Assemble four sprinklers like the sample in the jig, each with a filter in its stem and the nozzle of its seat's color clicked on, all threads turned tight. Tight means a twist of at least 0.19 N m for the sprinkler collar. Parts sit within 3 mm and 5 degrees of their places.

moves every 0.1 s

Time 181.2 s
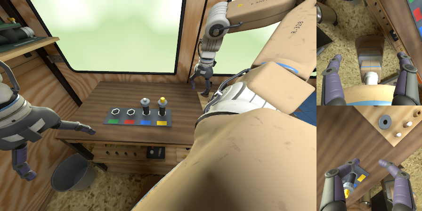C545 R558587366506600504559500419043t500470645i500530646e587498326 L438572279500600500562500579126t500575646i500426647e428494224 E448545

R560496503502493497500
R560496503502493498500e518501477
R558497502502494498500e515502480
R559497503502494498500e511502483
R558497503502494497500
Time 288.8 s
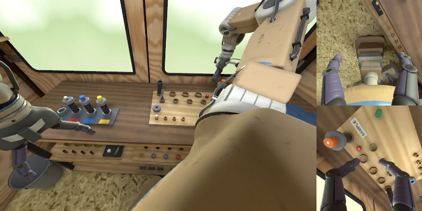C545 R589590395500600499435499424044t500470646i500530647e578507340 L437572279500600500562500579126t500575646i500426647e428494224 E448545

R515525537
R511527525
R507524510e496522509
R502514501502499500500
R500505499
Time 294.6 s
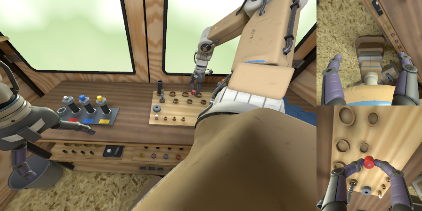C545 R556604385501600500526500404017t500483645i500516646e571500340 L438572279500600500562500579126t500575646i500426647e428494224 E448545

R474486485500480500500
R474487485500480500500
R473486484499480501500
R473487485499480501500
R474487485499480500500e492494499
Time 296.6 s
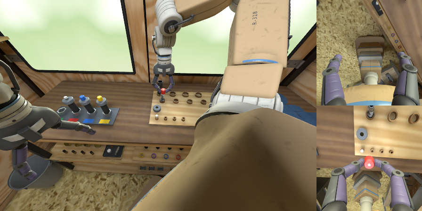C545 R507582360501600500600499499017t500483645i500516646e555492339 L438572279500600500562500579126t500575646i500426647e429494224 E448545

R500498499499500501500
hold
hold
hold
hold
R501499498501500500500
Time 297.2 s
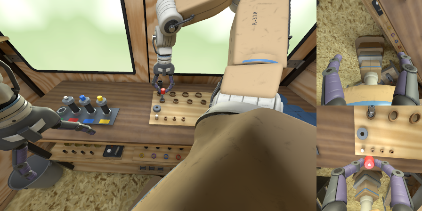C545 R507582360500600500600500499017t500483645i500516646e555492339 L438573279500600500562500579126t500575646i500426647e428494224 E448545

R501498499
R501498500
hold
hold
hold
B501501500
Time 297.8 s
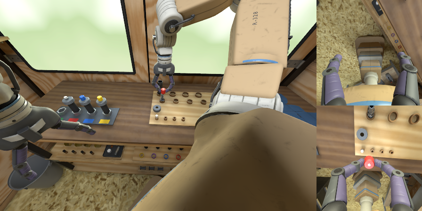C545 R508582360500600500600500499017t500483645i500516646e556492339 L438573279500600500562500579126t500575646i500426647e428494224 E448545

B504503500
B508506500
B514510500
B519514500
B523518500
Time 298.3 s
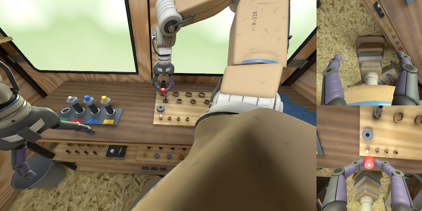C545 R507582360500600500600500499017t500483645i500516646e556492339 L437573279500600500562500579126t500575646i500426647e429494224 E448545

B527521500
B531524500
B535527500
B538529500
B541532500
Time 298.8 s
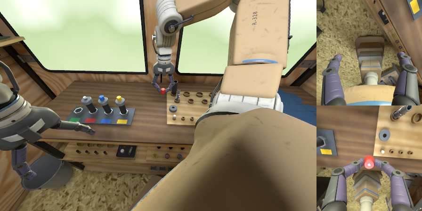C545 R507582360500600500600500499017t500483645i500516646e558492339 L438573279500600500562500579126t500575646i500426647e431494224 E448545

B545535500
B547536500
B548536501
B551539500
B551539500
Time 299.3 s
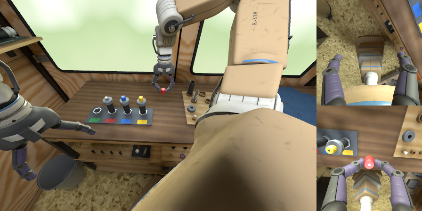C545 R507582360500600500600500499017t500483645i500516646e559492339 L438573279500600500562500579126t500575646i500426647e432494224 E448545

B551539500
B552540500
B552540500
B549538500
B549537500
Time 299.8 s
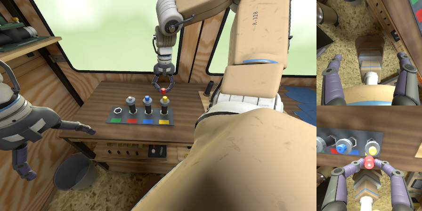C545 R508582360501600500600499499017t500483645i500516646e559492339 L438573279500600500562500579126t500575646i500426647e432494224 E448545

B546535501
B545534501
B542532500
B539530500
B535527500
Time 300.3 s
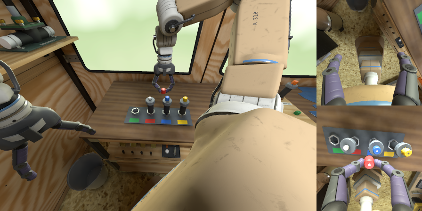C545 R508582360500600500600500499017t500483645i500516646e559492339 L438572279500600500562500579126t500575646i500426647e431494224 E448545

B532524500
B526520500
B523518500
B518514500
B513510500
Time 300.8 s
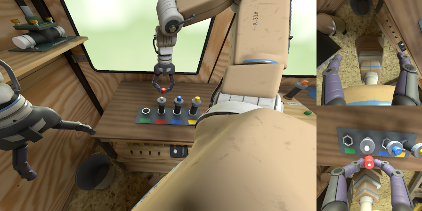C545 R508582360501600500600499499017t500483645i500516646e557492339 L438573279500600500562500579126t500575646i500426647e430494224 E448545

B509507500
hold
hold
hold
hold
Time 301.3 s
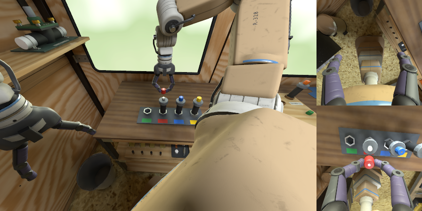C545 R508582360500600500600500499017t500483645i500516646e556492339 L438572279500600500562500579126t500575646i500426647e428494224 E448545

hold
R501501501
R502504504
R502506503
R501506500
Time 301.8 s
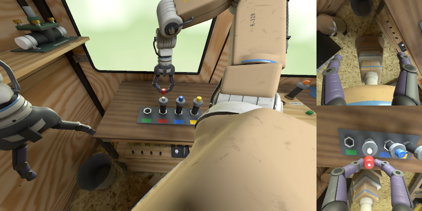C545 R508585361500600500600500499017t500483645i500516646e555493340 L438573279500600500562500579126t500575646i500426647e428494224 E448545

R501504498
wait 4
R500498499
hold
hold
hold
R500507501
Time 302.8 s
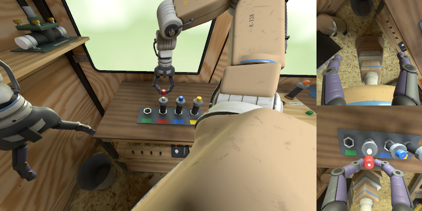C545 R508586362500600500600500499017t500483645i500516646e555494340 L438573279500600500562500579126t500575646i500426647e428494224 E448545

R501516503
R501519504
R501518503
R501514501
R501511499
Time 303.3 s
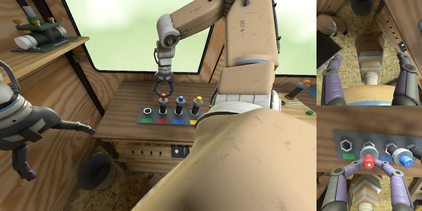C545 R508595364501600500600499499017t500483645i500516646e553498344 L438573279500600500562500579126t500575646i500426647e428494224 E448545

R501509498
R501508498500500499500
R501509499
R501510499
R501508499
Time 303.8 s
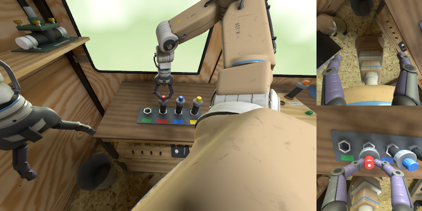C545 R508599364501600500600499499016t500483644i500516645e552500346 L438573279500600500562500579126t500575646i500426647e429494225 E448545

R501504499
R501495498
R501487498
R500482498
R500481498
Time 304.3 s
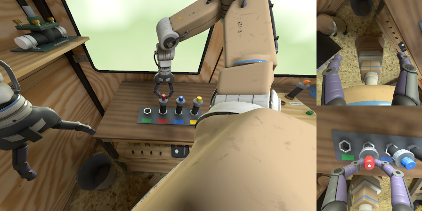C545 R509595364501600500600499499017t500483644i500516646e553498344 L438573279500600500562500579126t500575646i500426647e428494224 E448545

R500487497
hold
hold
R500498499
hold
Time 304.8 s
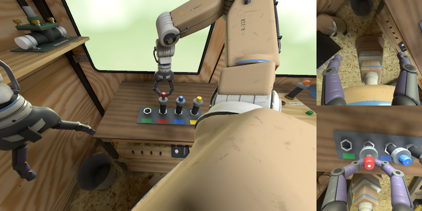C545 R508593363501600500600499499017t500483644i500516646e553497343 L438572279500600500562500579126t500575646i500426647e428494224 E448545

hold
hold
hold
hold
hold
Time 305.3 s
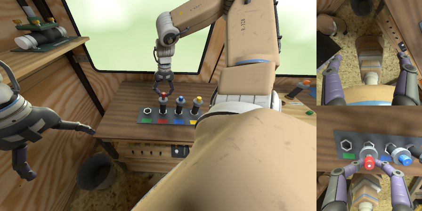C545 R508593364501600500600499499017t500483644i500516646e553496343 L438572279500600500562500579126t500575646i500426647e428494224 E448545

hold
hold
hold
hold
hold
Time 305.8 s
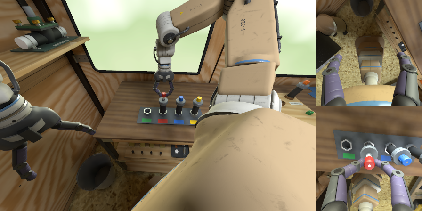C545 R508593363501600500600499499017t500483644i500516646e553496343 L438572279500600500562500579126t500575646i500426647e428494224 E448545

hold
R500505499
R500511500
R500512500
R501509499
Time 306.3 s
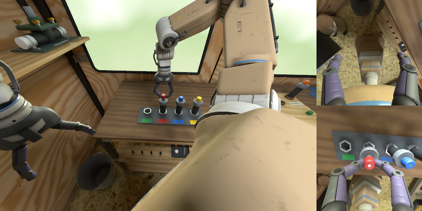C545 R508596364502600500600498499017t500483644i500516646e552498345 L438573279500600500562500579126t500575646i500426647e428494224 E448545

R501504498
hold
hold
hold
hold
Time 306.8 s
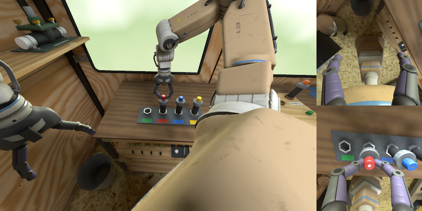C545 R508598364501600500600499499017t500483644i500516646e552499345 L438573279500600500562500579126t500575646i500426647e428494224 E448545

R500500498t500514495i500478491
Rt500501500i500498500
Rt500498500i500502500
Rt500496500i500503500
R501500499t500496500i500503500
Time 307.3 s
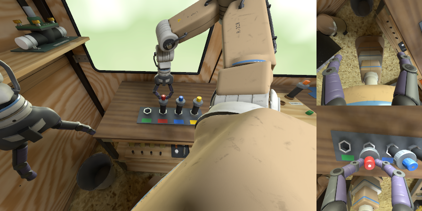C545 R508598364501600500600499499022t500480645i500519646e552499345 L438573279500600500562500579126t500575646i500426647e428494224 E448545

Ri500502500
Rt500500499i500503500
Rt500499500i500503500
Rt500498501
Ri500502500
Rt500498501
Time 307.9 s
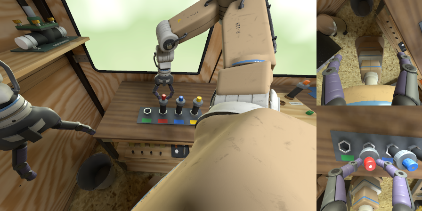C545 R508598364501600500600499499031t500476646i500524646e552499345 L438572279500600500562500579126t500575646i500426647e428494224 E448545

hold
hold
R501493498
R502489498501500501500
R501491498
hold
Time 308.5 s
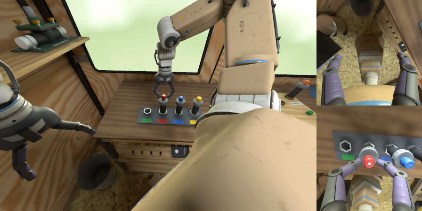C545 R509595364500600501600500499032t500476646i500524646e554498344 L438572279500600500562500579126t500575646i500426647e428494224 E448545

R500498499
hold
Rt500504500i500496500
hold
Rt500504500i500496500
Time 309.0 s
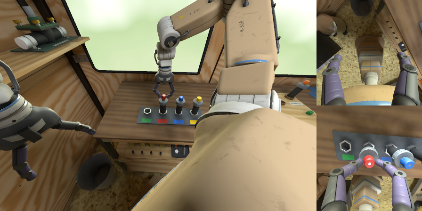C545 R509595364501600501600499499025t500479646i500521646e553498344 L438573279500600500562500579126t500575646i500426647e428494224 E448545

Rt500504500i500496500
Rt500504500i500496500
Rt500504500i500496500
Rt500504498i500492497
Rt500514494i500478490
Rt500523488i500466481
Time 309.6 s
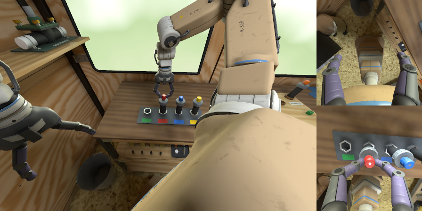C545 R509595364501600501600499499019t500482646i500518646e553498344 L438573279500600500562500579126t500575646i500426647e428494224 E448545

Rt500525487i500465480
Rt500525487i500466481
hold
Rt500524488
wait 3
R500498498501500499500
hold
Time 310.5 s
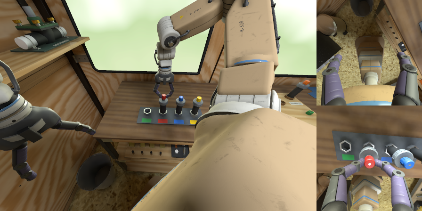C545 R509595364501600501600499499017t500483645i500517645e553498344 L438572279500600500562500579126t500575646i500426647e428494224 E448545

R500498498502500499500
R500498498502500499500
R500498498502500498500
hold
R499498499501500499500
